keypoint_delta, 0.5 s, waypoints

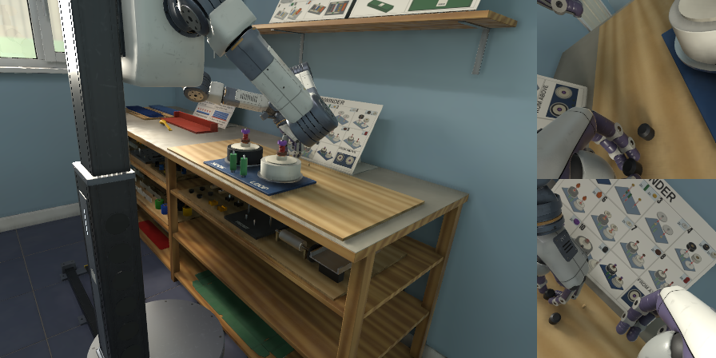R 157 237 1205, 0 100 0, 63 0 77, 30, tips 15 24 124, 23 69 125, 6 70 126, -10 40 66, -21 39 60. L 113 375 1341, 0 100 0, -82 0 57, 10, tips 15 -34 124, 24 -60 126, 7 -59 125, -10 -40 63, -21 -39 57. Base. Camera 1208, 2 33 94, 100 -5 0

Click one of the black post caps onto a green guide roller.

R500500500497499496502499503t500500500i500500500m500500499r500500500l500500500 L435428445507500493492500507t502487496i498509497m500507497r500499494l500499496
